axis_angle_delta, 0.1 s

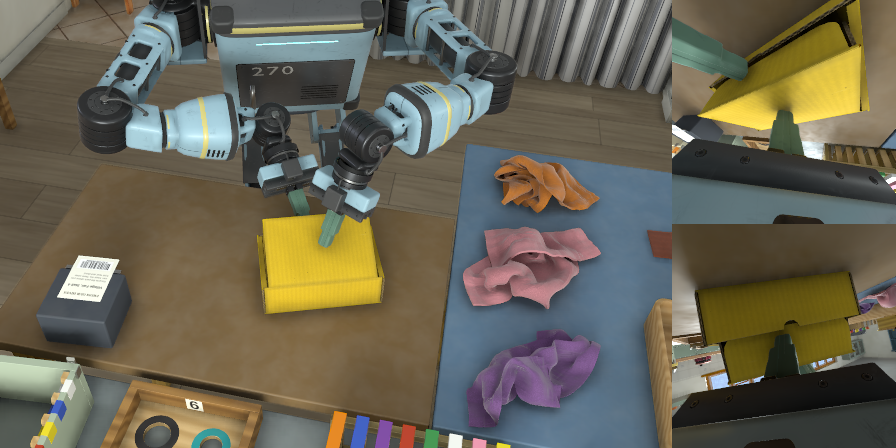R 534 -16 90, 84 25 -48, -28 96 1, 0. L 610 14 118, 22 -34 -92, 66 74 -11, 0. Camera 1501 -100 1033, -71 10 -70, 12 99 2

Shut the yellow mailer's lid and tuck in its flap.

right position: -1.1 -0.7 -0.2; rotation: 0.12 0.81 -0.58 0.9
left position: -0.7 0.0 -1.5; rotation: 0.39 0.83 -0.40 0.5
